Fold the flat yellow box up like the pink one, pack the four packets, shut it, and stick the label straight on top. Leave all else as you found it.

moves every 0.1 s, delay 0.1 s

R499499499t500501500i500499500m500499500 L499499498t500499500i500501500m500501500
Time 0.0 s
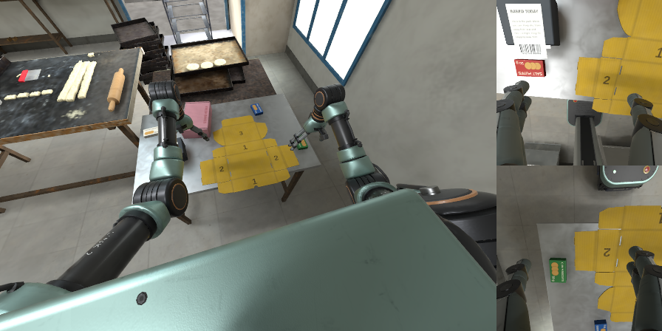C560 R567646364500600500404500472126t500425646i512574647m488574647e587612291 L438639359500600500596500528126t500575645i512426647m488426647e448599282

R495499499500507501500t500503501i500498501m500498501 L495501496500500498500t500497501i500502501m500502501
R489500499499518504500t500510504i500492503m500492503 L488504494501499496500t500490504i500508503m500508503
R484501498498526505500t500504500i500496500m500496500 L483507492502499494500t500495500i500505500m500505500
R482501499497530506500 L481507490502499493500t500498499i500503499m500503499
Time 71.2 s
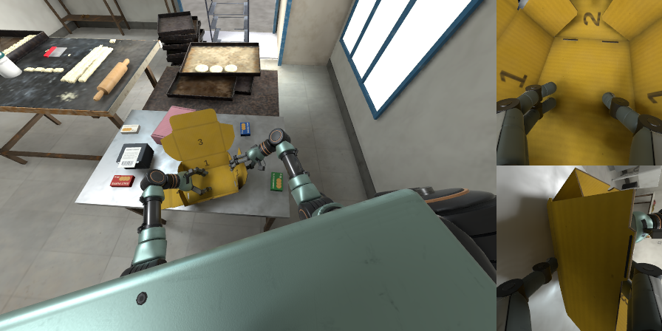C559 R488665343424562479441421483052t500463646i512532647m488532647e553625279 L451678333563570534538510408061t500540645i512462647m488461646e436627238

R520490507t500507498i500495499m500495499 Lm500504500
R535488511t500506499
R540484513t500506499i500496499m500496499
R543483513t500505500i500497500m500496500 Lt500499501
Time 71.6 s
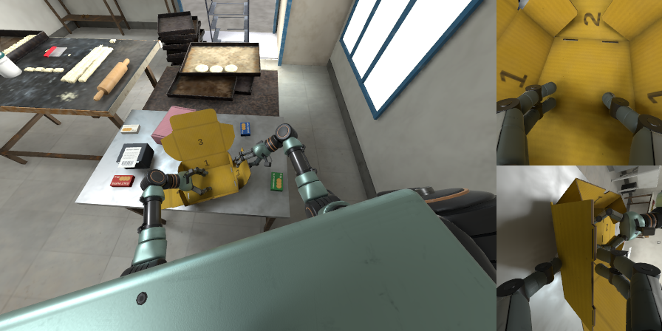C559 R496659345424562479441421483042t500469645i512528646m488528646e559624280 L451678333563570534538510408061t500540645i512462647m488461646e437627238

R545484514t500505500i500496500m500496500
R544490514499500501500t500505499i500495500m500495500 Lm500505500
R541496513499500503500t500506499i500494500m500495500
R530501510499500503500t500500501i500501501m500501501
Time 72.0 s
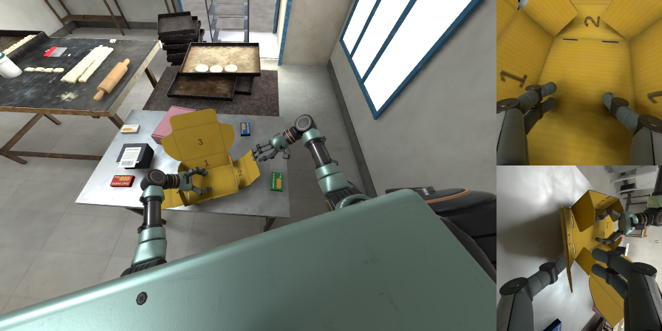C559 R512654350424561479441421483033t500474645i512525646m488524646e573621285 L451678333563570534538510408061t500540645i512462647m488461646e436627238

R514502505t500508499i500495499m500495499
Rt500500502i500501501m500501501
Rt500504499i500495499m500496499
Rt500497501i500502501m500502501 Lm500506500
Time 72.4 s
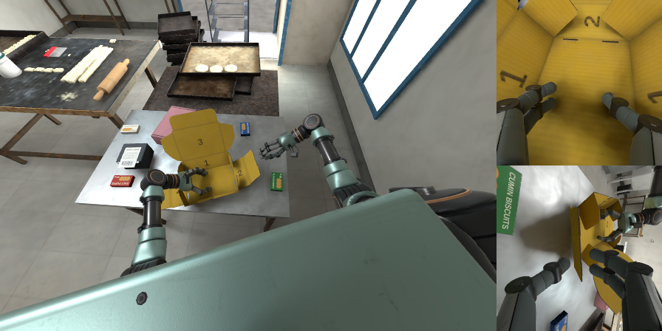C559 R520654352422559478444419484026t500479645i512522646m488521646e579618287 L451678333563570534538510408061t500540645i512462647m488461647e436627238

L501508497t500501501i500498500m500503500
Rt500497501 L501495497
L501481498t500505501i500495500m500499500
L501467499t500506501m500496500
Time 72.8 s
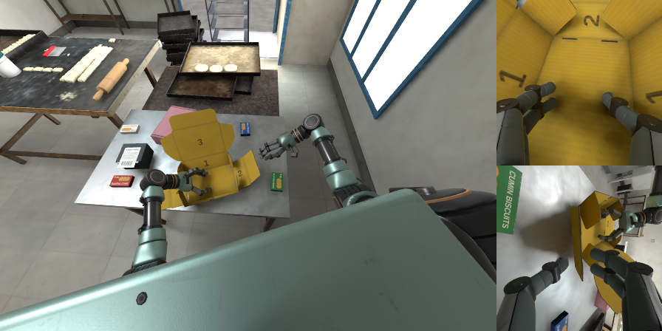C560 R520654351422559478443419484029t500477645i512523647m488522647e579618286 L452677331562571533538510408061t500540646i512461647m488463647e437627236

L500458498t500507499i500493500m500491500
L500455497t500507499i500493500m500490500
L493461497502502494500t500507499i500493500m500491500
L480476496504505484500t500513500i500487500m500486500
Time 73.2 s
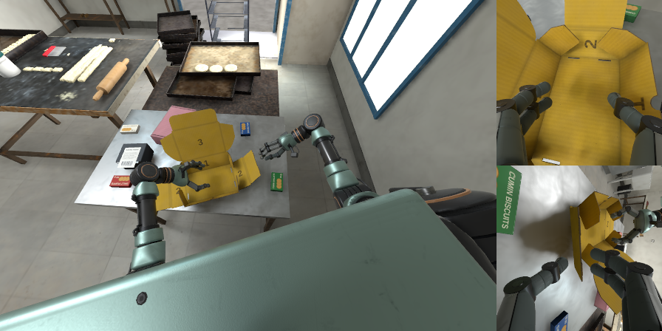C560 R520654351422559478443419484029t500476646i512523647m488523647e579618286 L452660331561571535538512408078t500549646i512453647m488454647e438628235

L469490494505507477500i500497500m500496500
L465496493506507475500t500506500i500493500m500493500
L467500493506506476500t500509500i500488500m500488500
L471502494506506477500t500517499i500480499m500480499
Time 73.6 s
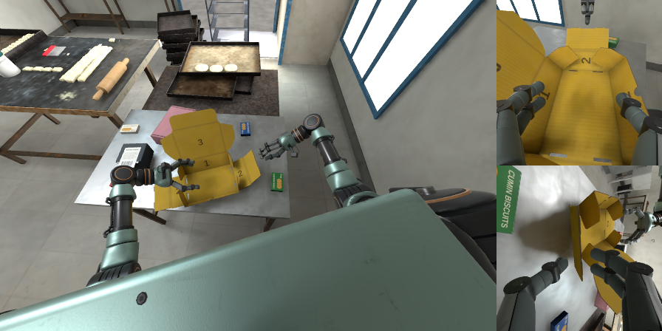C560 R521654351422559478443419484029t500476646i512523647m488523647e580618285 L441656329582547532533507406098t500560646i512444647m488444647e421625234

L474504495506506478500t500510499i500499499m500499499
L479507496505505482500t500502499i500498499m500498499
L485511496504503487500t500499500i500497500m500497500
L492510496t500509497i500486497m500486497
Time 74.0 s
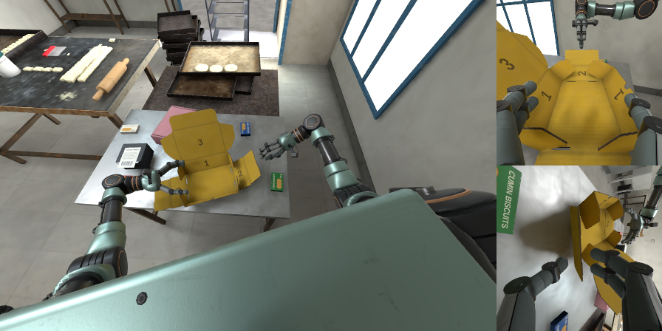C560 R520654351422559478443419484029t500476646i512523647m488523647e580618285 L431657327594519528527506404119t500570645i512435647m488434647e412619243

L498507497501501498500t500518493i500481493m500482493
L501503497t500515493m500486493
hold
Li500497498
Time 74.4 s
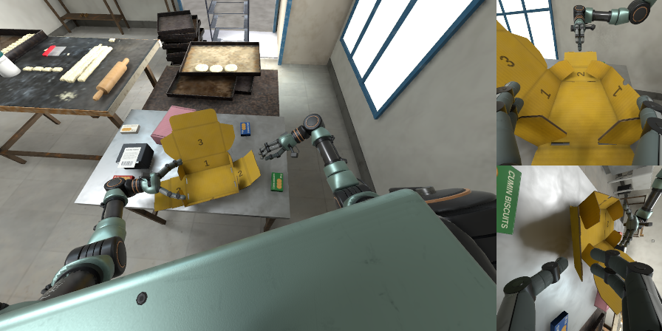C560 R520654351422559478443419484029t500476646i512523647m488523647e580618285 L430660326595515527526507404126t500586639i512416641m488416641e410616249

Lt500500499
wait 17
Lt500500501i500501500m500501501
Lt500499501i500503502m500502501
L500500499m500502501
Lt500497502i500503502m500502502
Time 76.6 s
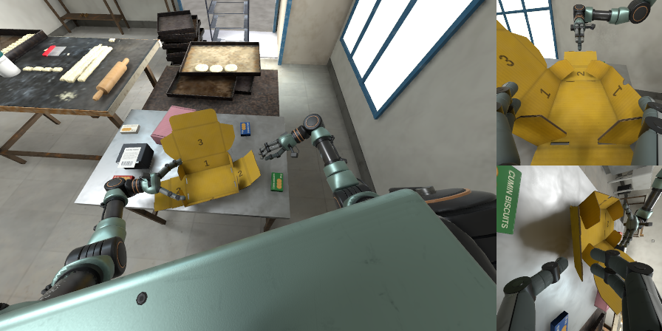C560 R520654351422559478443419484029t500476646i512523647m488523647e580618285 L430660326595516527526507404126t500587638i512416640m488415640e411616248

L501500499t500492504i500506503m500506503
Lt500499501i500502501m500501500
L501500499t500494503i500507503m500505502
L501500499501500500500t500500501i500500501m500500501
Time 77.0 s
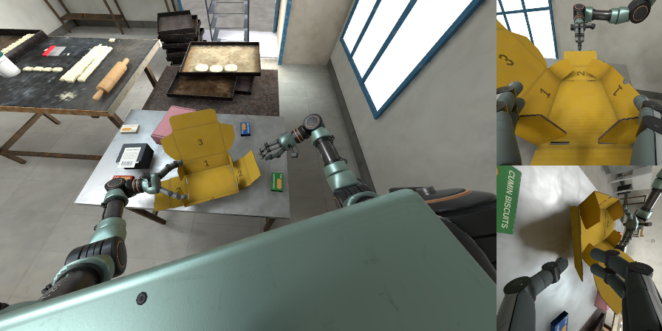C560 R520654351422559478443419484029t500476646i512523647m488523647e580618285 L430661326595515527526507404126t500582641i512420643m488419642e411616249

Lt500497501i500502501m500501501
L501500498t500490504i500508503m500507503
Lt500480507i500517506m500515506
hold
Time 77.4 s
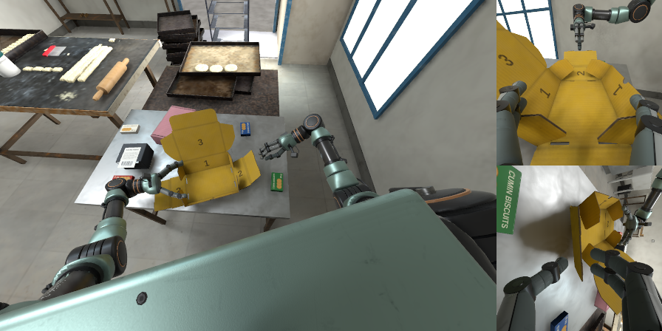C560 R520654351422559478443419484029t500476646i512523647m488523647e580618285 L430661326595515527526507404126t500575644i512426646m488423644e411616249

Lt500509497i500493498m500496499
Lt500518494m500490497
Lt500517493i500489496m500489496
Lt500505498m500496499
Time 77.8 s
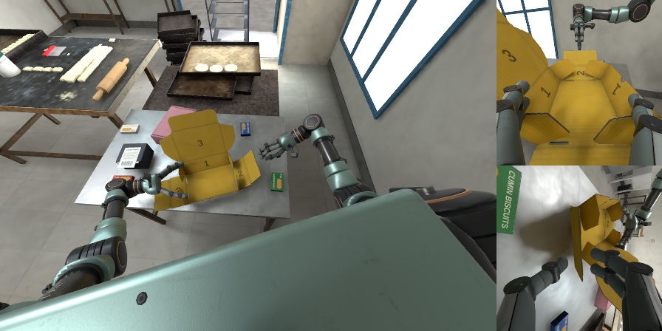C560 R520654351422559478443419484029t500476646i512523647m488523647e580618285 L430661326595515527526507404126t500579644i512424646m488422645e411616249

Lt500499500m500500499
L501498499m500502500
L501497498
hold
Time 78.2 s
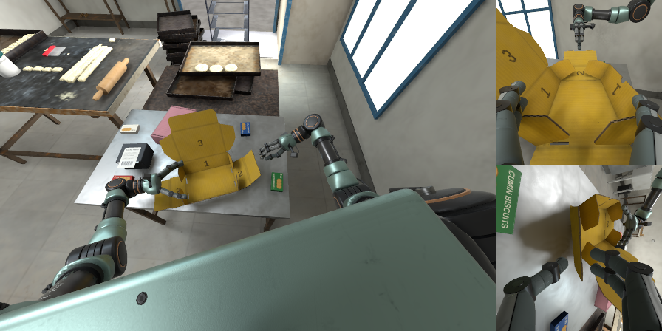C560 R520654351422559478443419484029t500476646i512523647m488523647e580618285 L430661326595515527526507404126t500580643i512422645m488422644e411616249

hold
hold
L500500499501500501500t500498501i500502501m500499500
Lt500493503i500506502m500503501
Lt500496502i500503501m500504502
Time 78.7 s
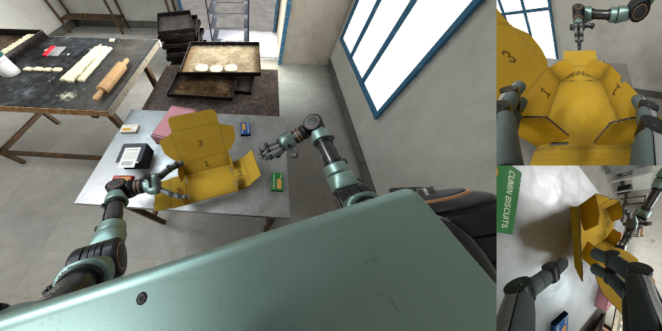C560 R520654351422559478443419484029t500476646i512523647m488523647e580618285 L430661326595516527526508404126t500579643i512423645m488421644e411617248

L501500498t500494503i500505502m500504502
Lt500499501i500502501m500500501
Lt500498500i500504500m500506501
L501500499501500500500t500497499i500503500m500504501
